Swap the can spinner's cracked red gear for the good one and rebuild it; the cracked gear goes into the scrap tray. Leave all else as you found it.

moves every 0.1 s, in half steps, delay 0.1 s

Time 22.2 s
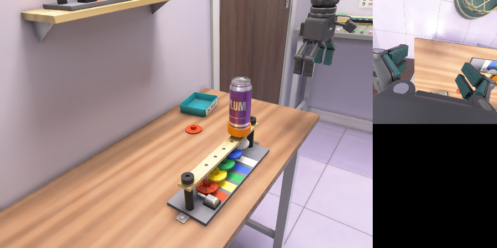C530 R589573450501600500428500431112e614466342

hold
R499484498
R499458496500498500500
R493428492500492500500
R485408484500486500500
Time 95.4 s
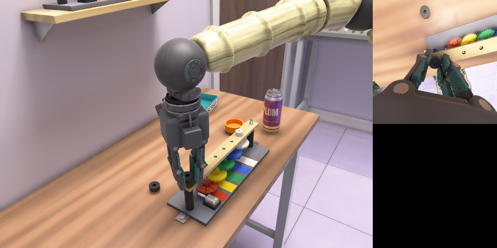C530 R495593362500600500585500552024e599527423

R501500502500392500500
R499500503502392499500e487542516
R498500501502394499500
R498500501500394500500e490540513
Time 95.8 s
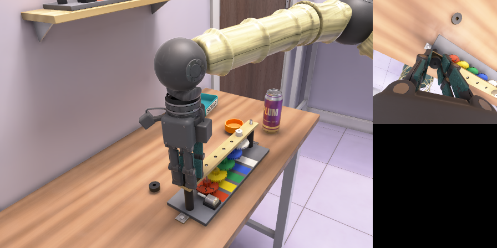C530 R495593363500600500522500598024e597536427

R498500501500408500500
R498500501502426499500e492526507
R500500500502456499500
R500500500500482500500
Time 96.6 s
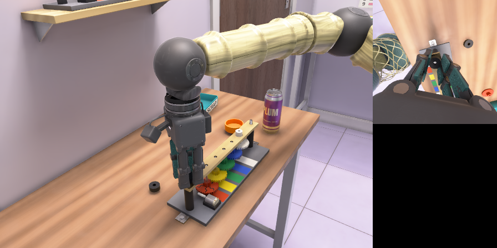C530 R495593363500600499466501594026e596542429

hold
R500500500
hold
R500500500502522499500
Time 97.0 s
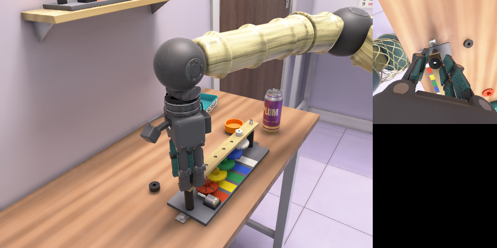C530 R495593363500600499466501594035e596542429

R500500500502550499500e504484494
R499498498501576502500
R500498500501594502500e510468492
R502498499500604500500
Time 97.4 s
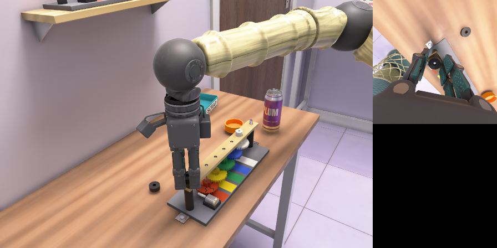C530 R495593363500600500518500598035e597536427

R500500500500606500500e509462486
R500500500500608500500
R500498500498608501500e509462484
R499496498500608500500
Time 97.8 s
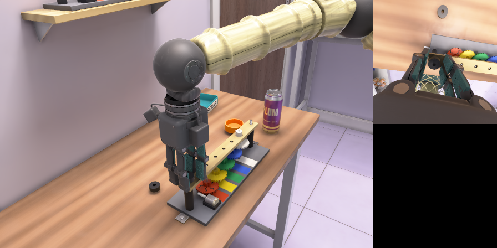C530 R495593363500600500584500554035e599527423

R500500500500606500500e509458479
R500500500500606500500e509460479
R502500499500606500500e509458475
R500498500500608500500
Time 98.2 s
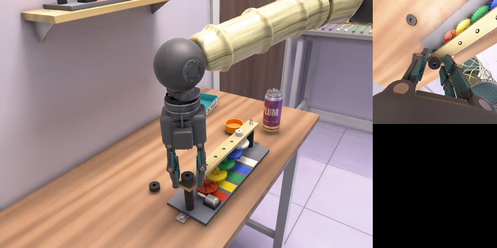C530 R495593363500600500597500478035e601518418

R499498498500608500500e508452467
R500498500500608500500
R501500502500608500500e507452463
R500498500500606500500
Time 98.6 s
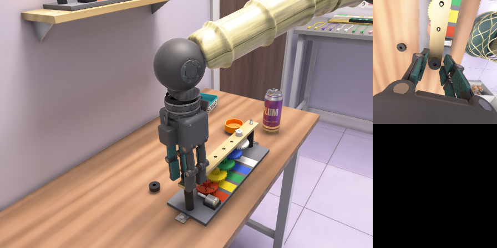C530 R495593363500600500550500414035e602507410

R499500498500606500500e506450455
R499500498500608500500e504450451
R502498499500606500500
R502498499500606500500e504450440
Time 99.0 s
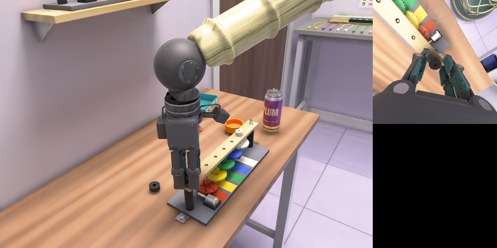C530 R495593363500600499473499404035e603496399

R499498498502606499500
R500500500500608500500e499454432
R500498500500608500500
R500500500500606500500e496460426
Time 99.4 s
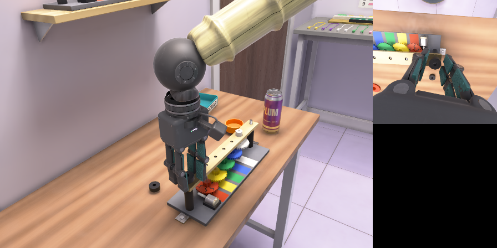C530 R495593363500600500411500454035e603485384

R500498500500606500500
R500500500500606500500e495464416
R500498500500606500500
R500500500500592500500e490476422
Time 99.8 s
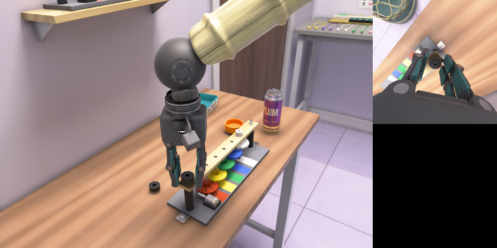C530 R495593363500600500405500532035e601478366

R499500498500574500500
R502500499500544500500
hold
hold
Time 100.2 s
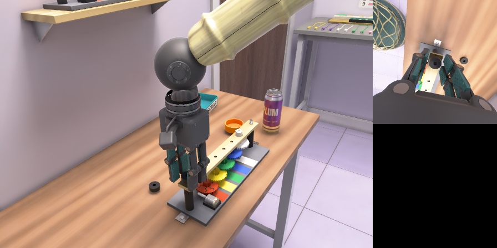C530 R495593363500600500422500563035e600475357

R498500501500500500464
hold
hold
hold
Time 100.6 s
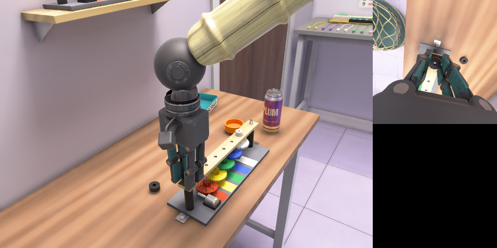C530 R495593363500600500422500563023e600475356

R503500501500498500500
R503500501500478500500e505504524
R503500501502450499500
R503500501500424500500e510518569
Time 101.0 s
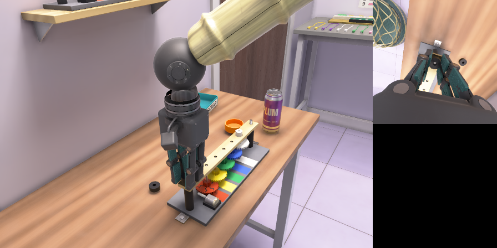C530 R495593363500600500413500548022e601476361

R502500499500404500500
R503500501500394500500e510532591
R503500501500392500500
R503500501500390500500e508542590
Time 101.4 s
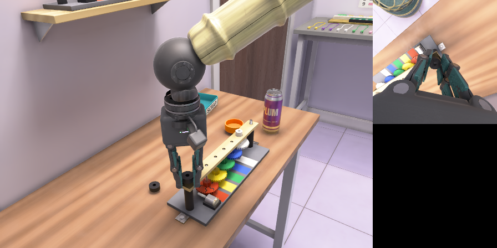C530 R495593363500600500403500476022e603483379

R502500499500390500500
R502500499500392500500e503550578
R503500501500392500500
R503500501500390500500e500554571
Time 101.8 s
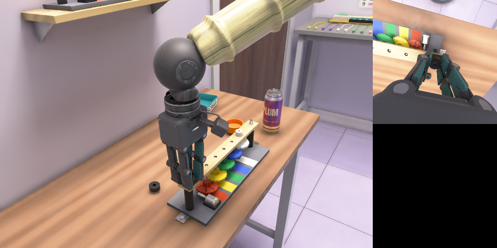C530 R495593363500600500450500413022e604493395

R503500501500390500500
R503500501500392500500e496554560
R503500501500392500500
R503500501500390500500e494556550
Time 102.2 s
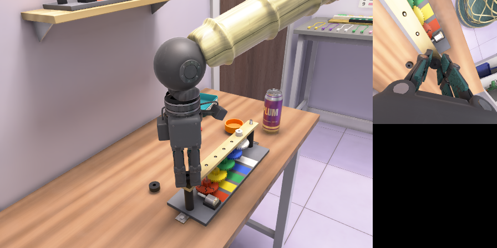C530 R495593363500600500528500404022e603504408

R503500501502390499500
R503500501500392500500e491554542
R503500501500392500500
R503500501500392500500e491552536
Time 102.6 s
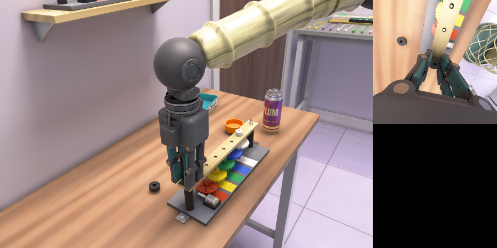C530 R495593363500600500589500455022e601515416

R503500501502392499500
R503500501500390500500e491550527
R503500501500390500500e491552527
R503500501500392500500
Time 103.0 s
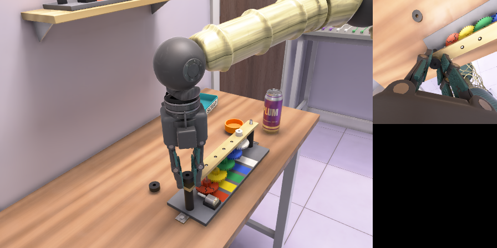C530 R495593363500600500594500534022e599525423

R503500501500392500500e491544521
R503500501500392500500e491546521
R503500501500392500500e490544517
R503500501500392500500
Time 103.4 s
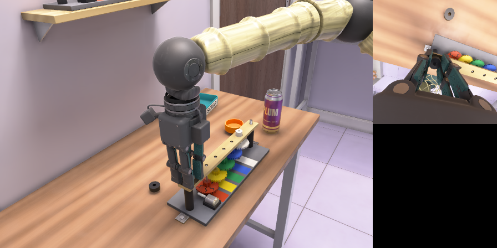C530 R495593363500600500541500591022e597534426

R503500501500392500500e493540514
R503500501500406500500
R503500501500424500500e493530509
R503500501500454500500
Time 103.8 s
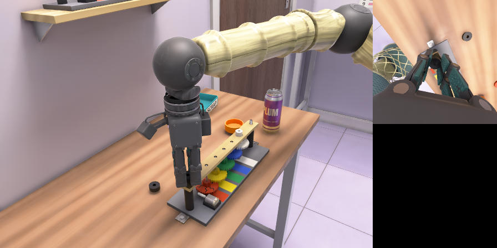C530 R495592363500600500474500597022e596541429

R503500501500482500500
hold
hold
R503500501500498500513
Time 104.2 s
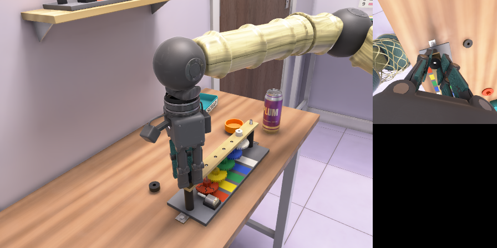C530 R495592363500600500467500594022e595542429

hold
R500500500500500500500
hold
R499500498500510500500
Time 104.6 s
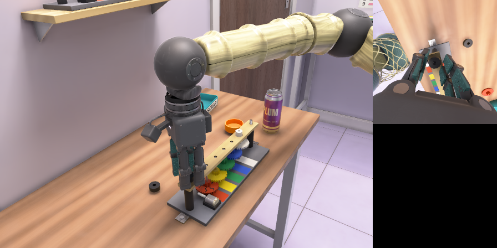C530 R495593363500600500466500594035e595542429

R502500499500534500500
R500498500500562500500e504480494
R499498498500588500500
R499500498500602500500e508466488
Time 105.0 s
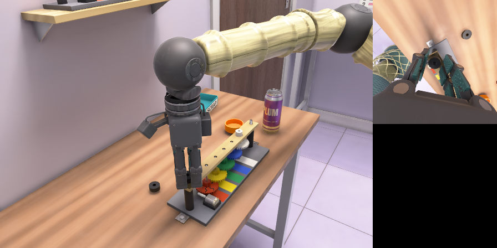C530 R495593363500600500509500600035e597537428

R502500499500606500500e508466488
R500498500500606500500e510464487
R500498500500606500500
R500500500500608500500e510458481
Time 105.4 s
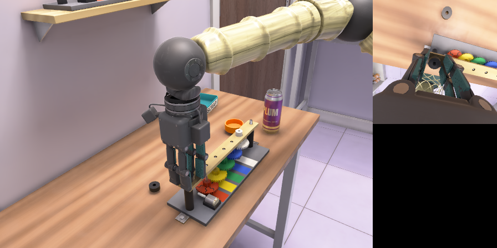C530 R495593363500600500578500563035e598529424

R500498500500608500500e510460481
R500500500500608500500e509458479
R500498500500606500500
R499498498500606500500e509452473
